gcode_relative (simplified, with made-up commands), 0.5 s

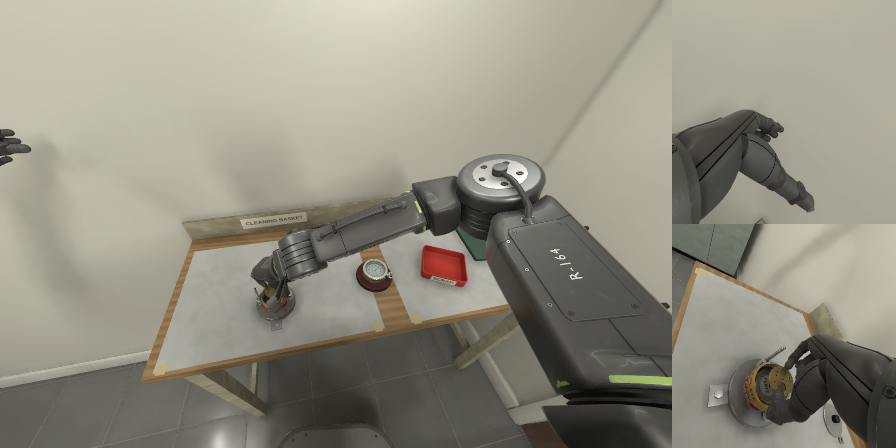R 407 136 53, 0 0 -100, 51 86 0, 19, tips 13 17 91, 14 60 92, 6 38 52, -8 36 46, -19 35 42. L 500 502 366, 79 -58 -22, -58 -81 3, 81, tips 13 10 103, 18 -89 104, 3 -90 105, -11 -90 102, -24 -88 86. Base. Camera 135 0 520, 72 -3 -69, -3 -100 0

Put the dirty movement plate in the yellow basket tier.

T1 G91 G1 X-3.2 Y0.6 Z-3.2 A0.0 B0.1 C0.5 S4.2
